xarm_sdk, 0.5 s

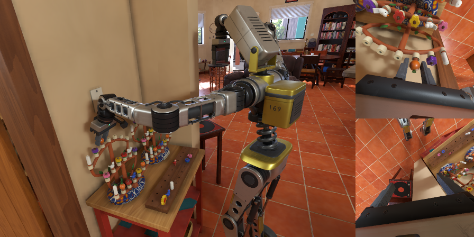R 327 -97 1329, 0 0 -100, 0 100 0, 110. L 471 608 1056, 38 18 -91, -42 91 0, 31. Base. Camera -334 864 1456, 68 -62 -38, -69 -72 -6
right.set_servo_cartesian([327.2, -97.4, 1328.8, 180.0, 0.0, -180.0])
right.set_gripper_position(850)
left.set_servo_cartesian([471.1, 607.6, 1055.9, 180.0, 24.8, -155.1])
left.set_gripper_position(238)
base.move(0.0, 0.0, 0.0)

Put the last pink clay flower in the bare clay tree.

right.set_servo_cartesian([327.2, -97.3, 1328.8, 180.0, 0.0, -180.0])
left.set_servo_cartesian([458.4, 567.1, 1086.6, 180.1, 24.3, -156.5])
